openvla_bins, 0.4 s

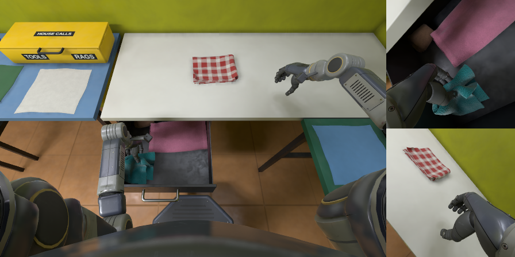R 374 -176 729, -1 44 90, -34 -84 41, 56, tips 15 11 125, 21 82 125, 4 82 125, -13 83 122, -27 85 110. L -248 135 794, 0 86 51, 0 51 -86, 5, tips 16 -35 125, 24 -55 126, 5 -55 126, -12 -46 121, -27 -49 110. Base. Head 0 62. Camera 1444, 0 -47 -88

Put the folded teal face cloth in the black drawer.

128 128 128 128 128 128 149 128 128 128 128 128 128 128 128 128 128 128 128 128 128 128 127 125 148 120 128 128 0 128 128 128 128 128 128 128 128 128 128 128 128 128 128 128 128 128 128 128 128
